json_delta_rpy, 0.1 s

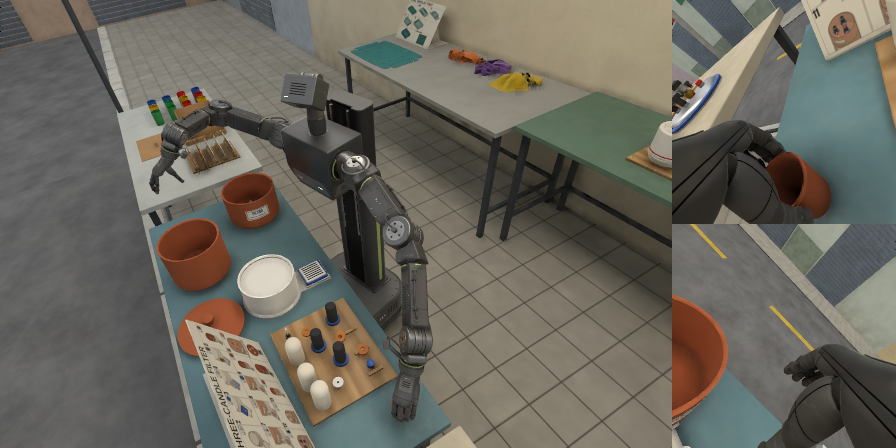R 522 -359 1033, -1 0 -100, 99 -17 -1, 81, tips 12 -11 103, 18 88 104, 3 90 105, -11 91 102, -23 86 87. L 459 725 770, 0 0 -100, -91 -42 0, 49, tips 13 -9 104, 18 -70 105, 3 -70 105, -10 -65 102, -23 -68 92. Base. Camera 823 1033 1858, -46 -60 -66, -73 68 -11

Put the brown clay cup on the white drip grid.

{"left": {"grip": 0.40, "index": {"index_x": 0.0, "index_y": 2.1, "index_z": 0.5}, "little": {"little_x": -0.1, "little_y": 1.3, "little_z": 0.6}}}
